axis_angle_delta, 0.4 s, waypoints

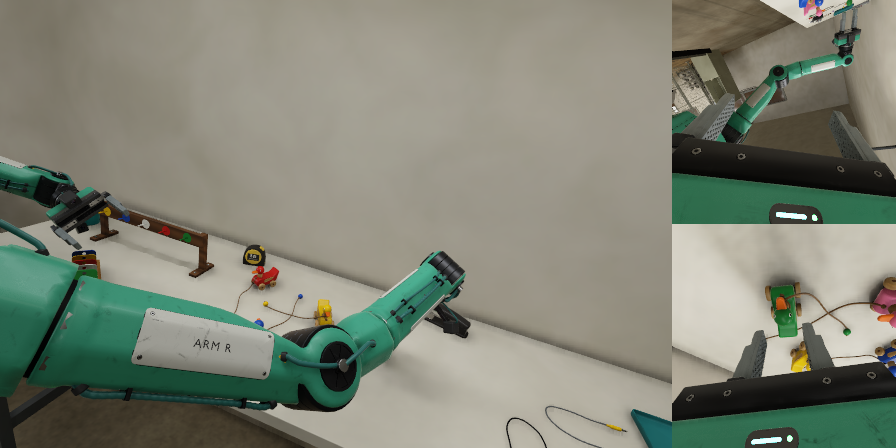R 716 -585 948, 22 35 -91, -92 38 -8, 42. L 535 99 1064, -21 -97 -13, 83 -25 50, 110. Camera -38 -616 1451, 90 25 -35, 33 -93 17

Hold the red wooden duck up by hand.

right position: -0.4 7.3 6.0; rotation: -0.57 -0.31 0.76 15.9; gripper: 4.5
left position: -0.1 0.1 0.0; rotation: -0.88 0.32 -0.35 0.3
